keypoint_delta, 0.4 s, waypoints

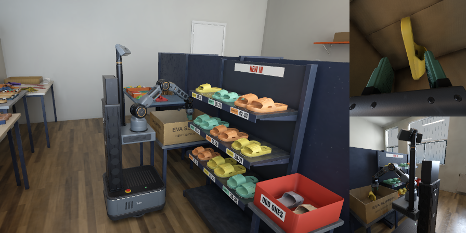R 165 630 2176, 10 99 7, -18 -5 98, 55. Base. Camera 1375, 1 27 96, 100 -3 0

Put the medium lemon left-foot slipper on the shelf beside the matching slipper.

R513618509500501501499501501 B500500500
